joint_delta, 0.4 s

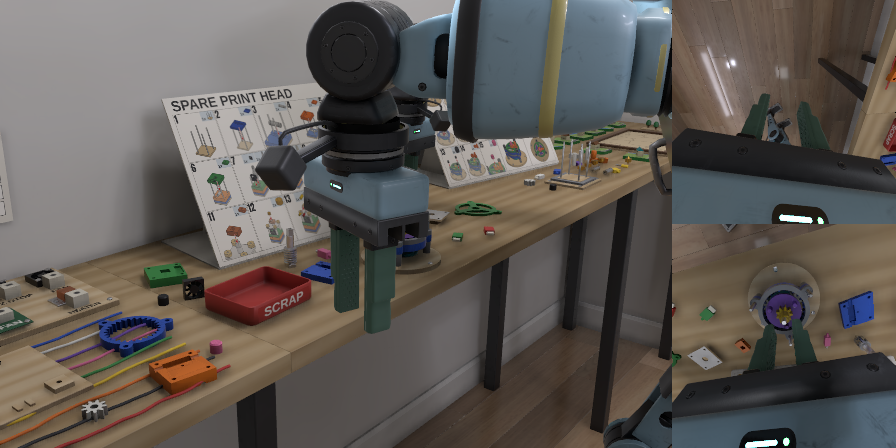R joints 101 13 -90 87 -97 88 100, 483 -8 117, 0 0 -100, 43 90 0, 21. L joints 107 86 -86 89 -90 91 -130, 403 594 184, 0 -1 -100, 73 -68 1, 36. Torso joints 465. Base. Camera 271 1126 429, 26 -92 -30, -96 -28 0

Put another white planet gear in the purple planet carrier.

R498500499499500499499500 L450461466273518418365500
